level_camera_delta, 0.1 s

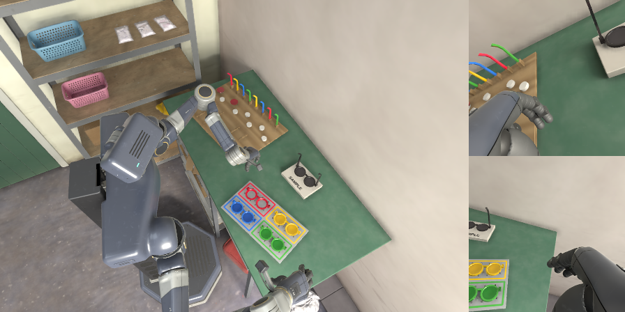R 162 966 196, -9 92 38, 95 -3 32, 96, tips 15 -12 123, 21 106 124, 4 106 125, -13 107 122, -28 104 102. L 84 1205 751, 0 100 0, -57 0 -82, 54, tips 15 -12 125, 24 -81 125, 6 -81 125, -10 -40 66, -21 -39 59. Base. Camera 1274, 0 83 55, 100 0 0

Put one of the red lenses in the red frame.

R500501500500500500500 L491500552500491500499t500500500i500500500m500500500r500500500l500500500 B500500500
